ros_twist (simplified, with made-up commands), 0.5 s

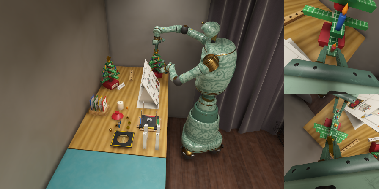R 607 -230 1103, 0 1 -100, 23 97 1, 11. L 525 -149 892, 56 -54 -64, -70 -71 -1, 29. Base. Camera 164 1825 1954, 23 -79 -56, -96 -28 0

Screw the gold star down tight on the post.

right_twist: {linear: {x: 0.001, y: 0.001, z: -0.001}, angular: {x: 0.00, y: 0.02, z: -1.39}}
right_gripper: {position: 0.000}
left_twist: {linear: {x: 0.000, y: 0.000, z: 0.000}, angular: {x: 0.00, y: 0.00, z: 0.00}}
left_gripper: {position: 0.019}
cmd_vel: {linear: {x: 0.000, y: 0.000}, angular: {z: 0.000}}
